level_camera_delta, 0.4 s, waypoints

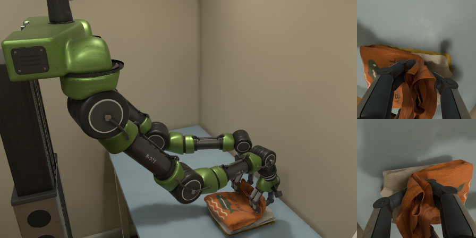R 290 822 994, -27 96 -10, -89 -29 -35, 2, tips 0 -9 141, 12 10 145, -12 10 146. L 239 823 1123, -27 96 -11, 89 29 35, 1, tips 0 8 143, 12 -10 146, -12 -9 146. Base. Camera 1693, -1 39 92, 100 3 0

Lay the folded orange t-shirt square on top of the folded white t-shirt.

R505507502500500500498t500519490i500482491m500482492 L505507502500500501499t500477487i500519490m500520490 B500500500
